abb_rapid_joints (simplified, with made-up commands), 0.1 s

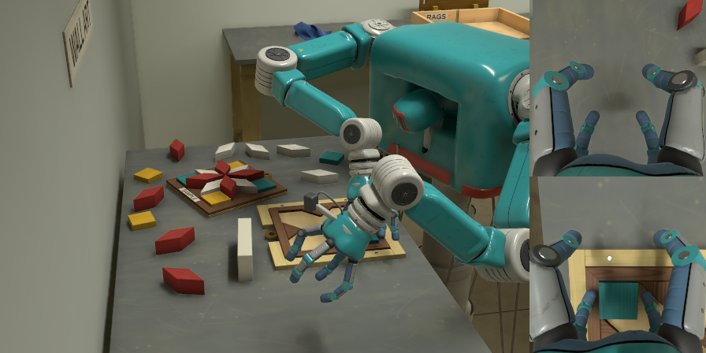R joints 90 15 -88 104 -113 56 -2, 335 123 44, 14 40 -91, 46 -84 -30, 101, tips 0 -59 123, 59 0 124, 0 55 123, -52 0 123. L joints 39 29 3 97 -139 93 -52, 597 312 136, 58 -27 -77, 20 -87 46, 75, tips 0 45 123, 44 0 123, 0 -44 123, -44 0 123. Torso joints 436. Base. Camera 1099 1134 759, -42 -81 -42, -88 47 -2
T_ROB_R: MoveAbsJ [90.1,15.1,-88.5,103.5,-113.1,55.7,-2.0], v10, fine, tool0;
T_ROB_R: g_MoveTo 100.7;
T_ROB_R: Set_thumb [0.0,-58.9,123.0];
T_ROB_R: Set_index [59.0,0.0,123.6];
T_ROB_R: Set_middle [0.0,55.3,123.2];
T_ROB_R: Set_ring [-51.7,0.0,123.2];
T_ROB_L: MoveAbsJ [39.0,29.3,3.3,96.6,-139.0,93.4,-52.1], v10, fine, tool0;
T_ROB_L: g_MoveTo 75.5;
T_ROB_L: Set_thumb [0.0,44.8,123.4];
T_ROB_L: Set_index [44.0,0.0,122.9];
T_ROB_L: Set_middle [0.0,-44.1,122.9];
T_ROB_L: Set_ring [-44.0,0.0,122.9];
Set_torso [436.1];
Set_base [0.0,0.0,0.0];

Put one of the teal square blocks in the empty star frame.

T_ROB_R: MoveAbsJ [90.2,15.2,-88.4,103.7,-113.2,55.9,-1.8], v20, fine, tool0;
T_ROB_R: g_MoveTo 101.1;
T_ROB_R: Set_thumb [0.0,-57.8,122.9];
T_ROB_R: Set_index [57.1,0.0,123.6];
T_ROB_R: Set_middle [0.0,57.0,123.0];
T_ROB_R: Set_ring [-64.3,0.0,122.1];
T_ROB_L: g_MoveTo 76.2;
T_ROB_L: Set_thumb [0.0,44.7,123.4];
T_ROB_L: Set_index [44.4,0.0,122.9];
T_ROB_L: Set_middle [0.0,-44.4,122.9];
T_ROB_L: Set_ring [-44.4,0.0,122.9];
